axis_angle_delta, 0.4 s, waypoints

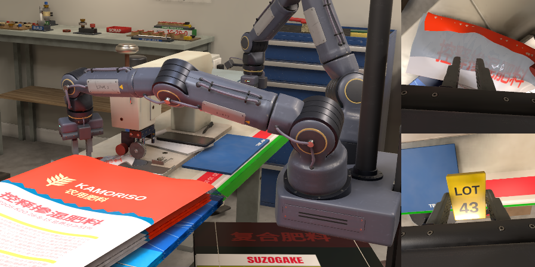R 401 -366 95, 0 0 -100, 0 -100 0, 54. L 713 160 37, 8 -16 -98, -68 -73 6, 24. Base. Camera -225 1556 586, 37 -89 -28, -92 -39 2

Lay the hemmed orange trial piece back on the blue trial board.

right position: 0.0 0.0 0.0; rotation: 0.07 0.31 -0.95 0.5; gripper: 4.5
left position: -0.6 -0.1 0.1; rotation: 0.19 0.18 0.96 28.0
base: 0.0 -0.1 0.0
